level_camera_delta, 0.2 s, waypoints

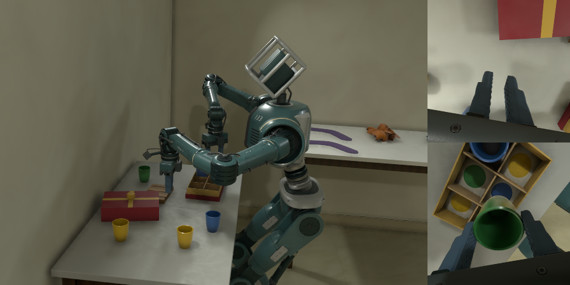R 32 675 1833, 0 100 1, 80 -1 60, 56. L -138 691 1537, 0 100 0, 15 0 99, 17. Base. Camera 829, 1 31 95, 100 -5 0

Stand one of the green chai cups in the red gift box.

R497504454499500500495 L500500500 B500500500
